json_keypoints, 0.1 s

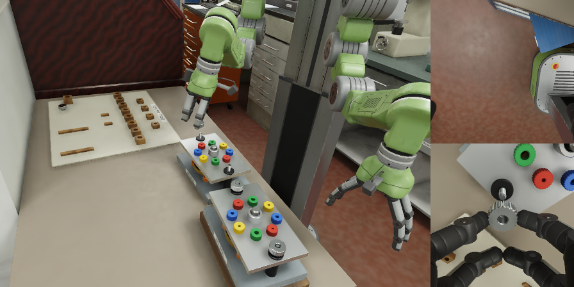R 472 -1 130, 14 -17 -98, 77 64 0, 22, tips 18 -18 147, 18 20 147, -18 8 142, -18 -7 143. L 357 468 73, 0 0 -100, 0 -100 0, 126, tips 18 74 147, 18 -74 147, -18 -74 147, -18 74 147. Base. Camera 914 590 520, -57 -63 -53, -77 64 7
{"right": {"points": [455.4, 19.4, 247.4, 455.6, -14.2, 130.3, 488.3, 12.9, 130.3], "thumb": [18.2, -18.1, 146.7], "index": [18.4, 20.3, 146.7], "middle": [-18.4, 7.9, 142.4], "ring": [-18.4, -7.4, 143.1]}, "left": {"points": [357.3, 467.9, 192.5, 357.0, 394.6, 72.7, 357.0, 540.7, 72.4], "thumb": [18.4, 74.0, 146.6], "index": [18.4, -74.1, 146.5], "middle": [-18.4, -74.1, 146.5], "ring": [-18.4, 74.1, 146.5]}, "base": [0.0, 0.0, 0.000]}

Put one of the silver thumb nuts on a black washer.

{"right": {"points": [453.5, 22.9, 237.9, 458.9, -5.5, 120.6, 479.8, 11.7, 120.6], "thumb": [18.2, -8.3, 142.8], "index": [18.4, 6.3, 141.8], "middle": [-18.4, 7.2, 142.1], "ring": [-18.4, -7.0, 143.2]}, "left": {"points": [357.9, 467.5, 192.5, 357.7, 394.2, 72.7, 357.7, 540.3, 72.4]}}
